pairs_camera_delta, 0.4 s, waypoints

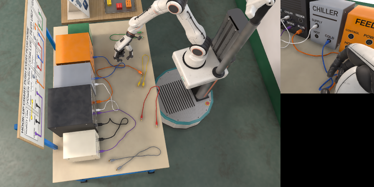R -119 -251 1822, 12 75 66, -95 28 -13, 17, tips 24 40 154, 25 94 156, 9 62 105, -14 57 93, -31 55 84. Base. Camera 1683, 3 -38 -93

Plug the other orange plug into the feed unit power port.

position x=+47 y=+21 z=+6 rotation rx=+0.1 ry=-10.0 rz=-25.3 grip=-1 thumb thumb_x=+0 thumb_y=+0 thumb_z=+0 index index_x=+0 index_y=+0 index_z=+0 middle middle_x=+0 middle_y=+0 middle_z=+0 ring ring_x=+0 ring_y=+0 ring_z=+0 little little_x=+0 little_y=+0 little_z=+0 | base forward=+0 left=+0 turn_left=+0.0
